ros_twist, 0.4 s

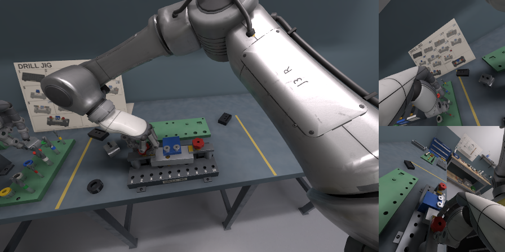R 449 87 117, 0 0 -100, -26 -96 0, 30, tips 14 25 134, 26 73 135, 6 70 135, -11 46 60. L 462 381 192, 0 0 -100, -97 -23 0, 6, tips 16 -34 134, 17 -67 135, 7 -47 80, -11 -43 71. Base. Head -9 41. Camera 138 -9 465, 74 -12 -66, -16 -99 0

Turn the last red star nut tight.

right_twist: {linear: {x: 0.000, y: 0.003, z: 0.001}, angular: {x: 0.01, y: 0.00, z: -2.14}}
right_gripper: {position: 0.015}
right_thumb: {thumb_x: 0.000, thumb_y: 0.000, thumb_z: 0.000}
right_index: {index_x: 0.000, index_y: 0.000, index_z: 0.000}
right_middle: {middle_x: 0.000, middle_y: 0.000, middle_z: 0.000}
right_ring: {ring_x: 0.000, ring_y: 0.000, ring_z: 0.000}
left_twist: {linear: {x: 0.001, y: -0.001, z: 0.000}, angular: {x: 0.00, y: 0.00, z: 0.00}}
left_gripper: {position: 0.006}
left_thumb: {thumb_x: 0.000, thumb_y: 0.000, thumb_z: 0.000}
left_index: {index_x: 0.000, index_y: 0.000, index_z: 0.000}
left_middle: {middle_x: 0.000, middle_y: 0.000, middle_z: 0.000}
left_ring: {ring_x: 0.000, ring_y: 0.000, ring_z: 0.000}
cmd_vel: {linear: {x: 0.000, y: 0.000}, angular: {z: 0.000}}
head: {pan: 0.00, tilt: 0.00}
